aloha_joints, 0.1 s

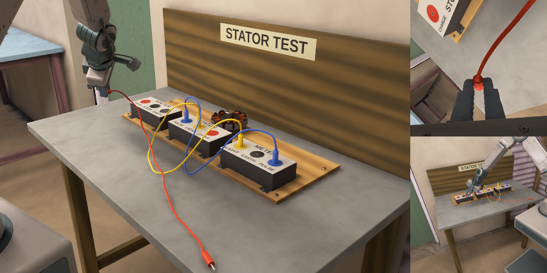R joints -5 39 25 105 19 7 61, 600 312 148, 37 47 -80, -74 -38 -56, 11. Torso joints 566. Base. Camera -66 -541 491, 72 55 -43, 60 -80 -2
[-0.094, 0.685, 0.440, 1.834, 0.336, 0.115, 1.059, 0.10, 0.566, 0.000, 0.000, 0.000]

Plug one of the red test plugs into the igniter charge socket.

[-0.274, 0.693, 0.233, 1.706, 0.269, 0.209, 1.071, 0.00, 0.566, 0.000, 0.000, 0.000]
